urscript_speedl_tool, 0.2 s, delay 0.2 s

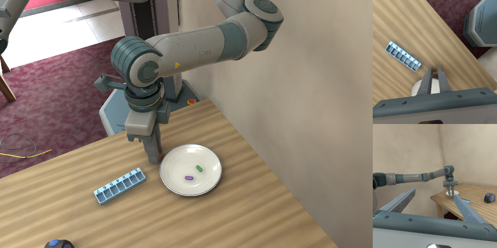R -446 335 590, 99 7 -11, -12 31 -94, 128. L -93 555 419, 1 100 0, 16 0 99, 18. Camera 575, -3 74 68, 100 4 0

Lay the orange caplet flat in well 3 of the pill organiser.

speedl(in_tool([0.000, 0.000, 0.000, 0.00, 0.00, 0.00]), a=5) # right
rq_move(0) # right
speedl(in_tool([0.038, -0.050, -0.057, 0.07, 0.27, -0.58]), a=5) # left
rq_move(226) # left
